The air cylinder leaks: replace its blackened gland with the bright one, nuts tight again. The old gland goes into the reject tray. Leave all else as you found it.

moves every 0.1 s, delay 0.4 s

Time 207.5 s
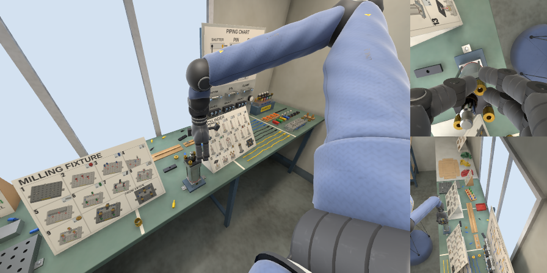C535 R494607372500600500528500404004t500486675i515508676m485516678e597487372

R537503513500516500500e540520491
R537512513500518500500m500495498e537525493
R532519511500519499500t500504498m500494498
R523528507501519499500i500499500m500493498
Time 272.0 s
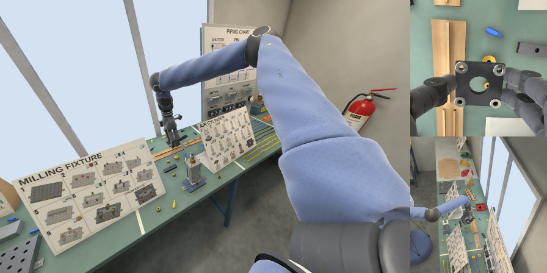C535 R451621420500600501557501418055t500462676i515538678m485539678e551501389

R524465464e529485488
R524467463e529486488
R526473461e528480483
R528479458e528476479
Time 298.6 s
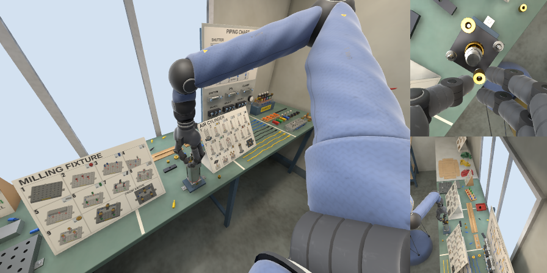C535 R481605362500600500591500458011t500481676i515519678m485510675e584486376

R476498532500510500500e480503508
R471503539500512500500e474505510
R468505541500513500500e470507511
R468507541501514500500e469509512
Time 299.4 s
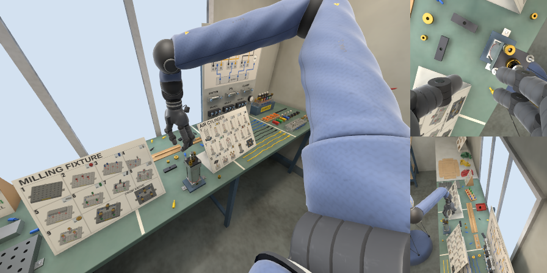C535 R466596384500600499579499439042t500467676i515532678m485531678e570483378

R475544519501516501500
R475544518502516501500
R475544518502515500500
R476544518501514500500e471531513
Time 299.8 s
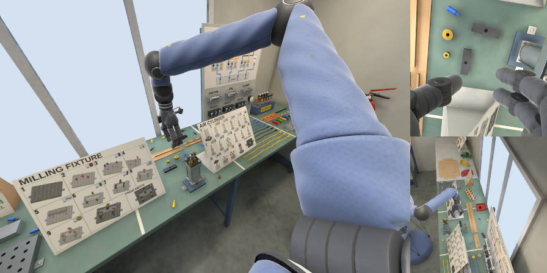C535 R454608398500600499564499423042t500467676i515532678m485531678e556491384

R479545515501512501500
R485544511501510501500
R492535505
R497523501501502501500
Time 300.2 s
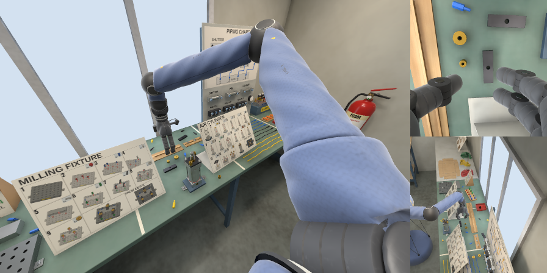C535 R444627406501600499545499411042t500467676i515532678m485531678e543504390

R500510498
hold
hold
R499499498
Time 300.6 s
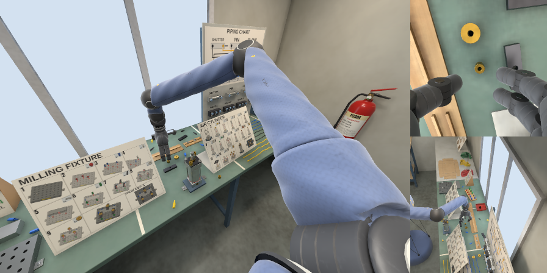C535 R439643411500600499534499406042t500467676i515532678m485531678e538514393

hold
hold
R500504498t500508500i500493500m500491500
R500509497t500511500i500489500m500488500
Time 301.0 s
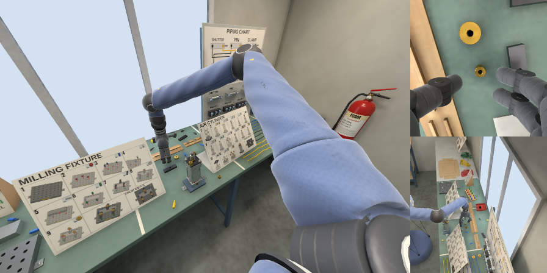C535 R439645411500600500534500406042t500467676i515532678m485531678e538515394

R500512497t500511500i500489500m500488500
R500511498t500511500i500489500m500489500e495508502
R500509499t500504500i500494500m500494499e495505501
R500506499t500504500i500496500m500495499e497505501
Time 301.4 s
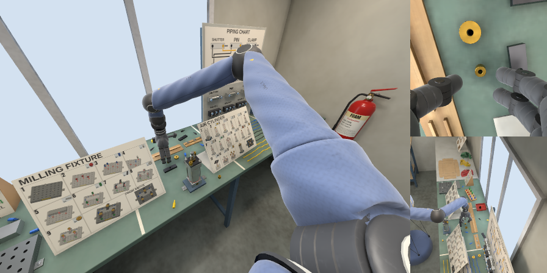C535 R439647411500600500534500406034t500471676i515528678m485527678e537516395

Rt500501500i500501500m500499500
R500500498t500504499i500498499m500497499
Rt500507497i500495498m500495498
Rt500509497i500493498m500493498
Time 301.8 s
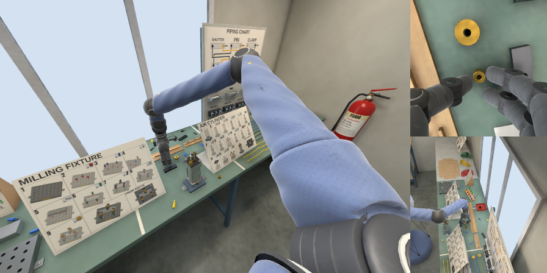C535 R439652410500600500534500406012t500482676i515517678m485515678e536518395

R499498499i500493498
R499495499t500506498i500492498
R499489499i500491497m500498499
R500481498i500490497
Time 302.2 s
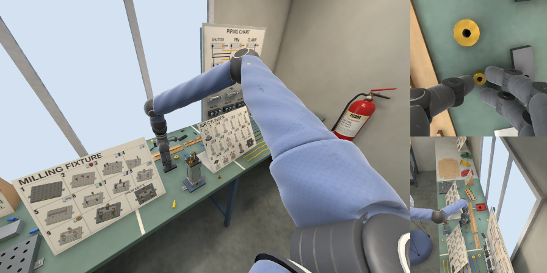C535 R439652410500600500534500406006t500486675i515517677m485511676e536518395

R502467497500502500500
R505455495500504499500m500499500
R512451489500509499500e518475493
R519454483500514500500e526477493
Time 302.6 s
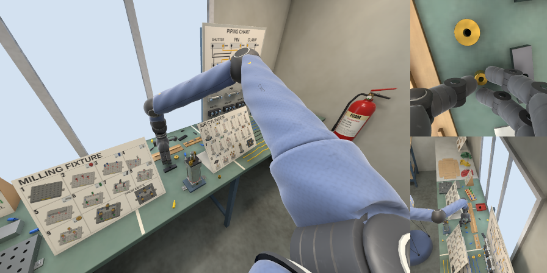C535 R439649410500600500534500406003t500487675i515517678m485507675e537516394

R524457479500517500500
R525459478500518499500
R525460478500519499500
R525461477499519499500e529482490
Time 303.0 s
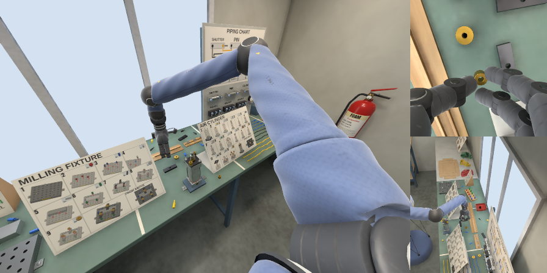C535 R443632407500600500525500403002t500487675i515517678m485506675e546506391

R527464474499519499500e528470483
R528468470499519499500e529471482
R530475464499518499500e532484487
R532484461499517499500e533493491
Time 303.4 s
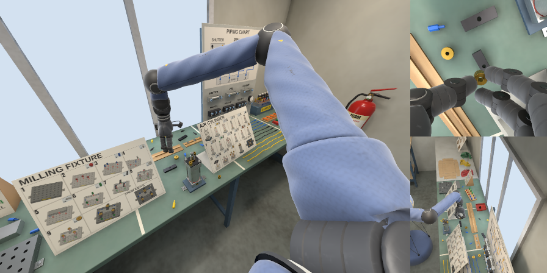C535 R453615399499600501499501400002t500487675i515517678m485506675e559498387

R529492463499515499500i500489496e527488488
R523498468499512499500e520487488
R513504478499507499500e512494494
R506508489499503500500
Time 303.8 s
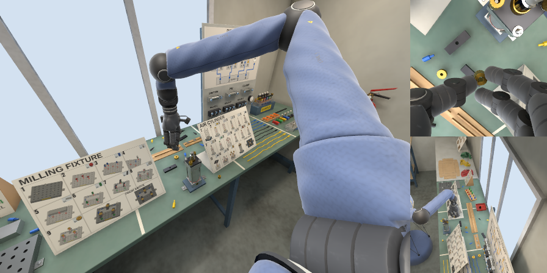C535 R465603386500600501472501404002t500487675i515517678m485506675e573489381

R501506497
hold
R500499499500500499500
hold
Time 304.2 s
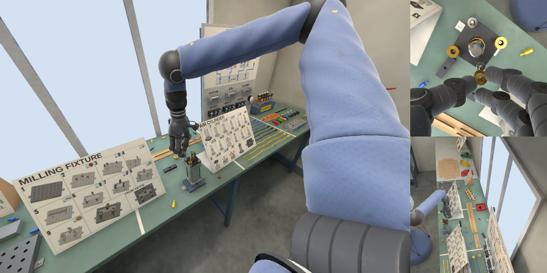C535 R473603375500600501459500409002t500487675i515516678m485506675e578486378

hold
hold
R500500499
R501502499
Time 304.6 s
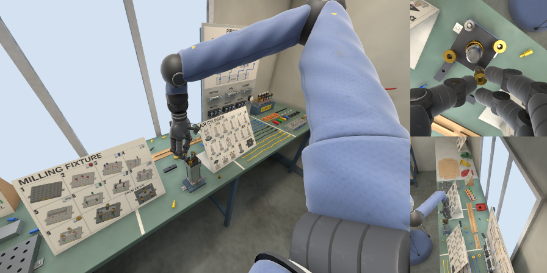C535 R474605375500600500458500409002t500487675i515516678m485506675e577486378

R500503498
R500503498
R499503499
R500503499
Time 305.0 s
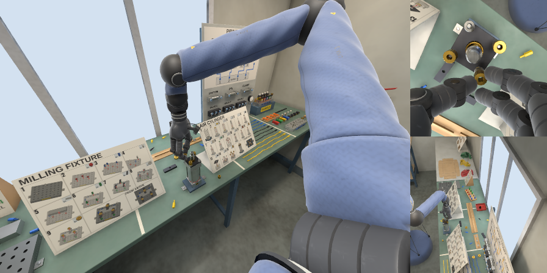C535 R474606375500600500458500409002t500487675i515516678m485506675e577486378

R500502498
R500501498
hold
Rt500506498
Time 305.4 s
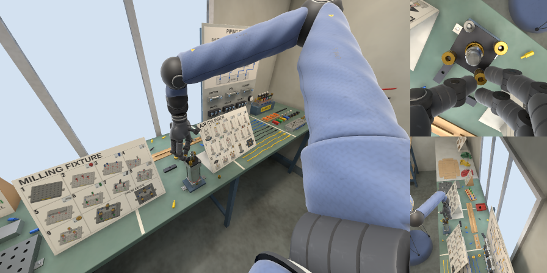C535 R474607375500600500458500409002t500487675i515516678m485506675e577487379

R499499498
hold
Rt500505498i500492497
R500498498t500502499i500498499
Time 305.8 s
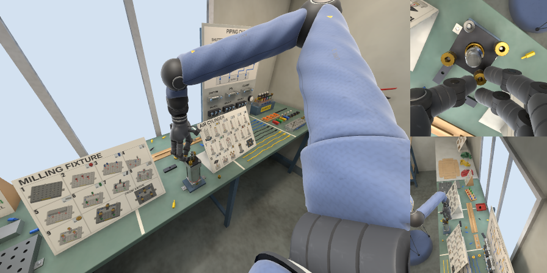C535 R474608375500600500458500409002t500486676i515516678m485506675e577488379

Rt500500499i500502500m500501500
R500497498t500499499i500503500m500502500
R500496498t500498499i500504500m500504500
R500490498t500497500i500505500m500505500
R500483499t500487501i500512501m500517502
R502473499t500485501i500512501m500521503
